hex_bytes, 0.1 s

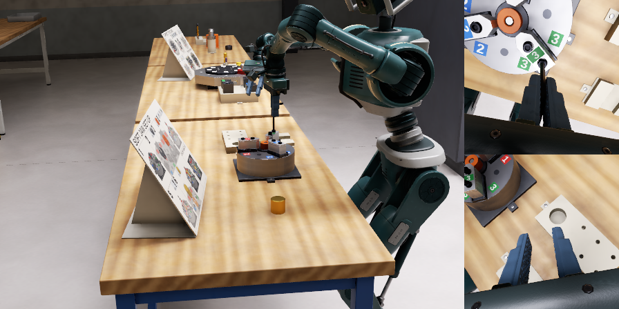R 65 493 2154, -26 77 -58, -91 1 42, 26. L 129 516 1943, 0 100 0, -22 0 97, 6. Base. Camera 692, -1 32 95, 100 2 0

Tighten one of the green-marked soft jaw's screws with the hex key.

800800800800800800C398037F48007FF805AC9FFF800800800
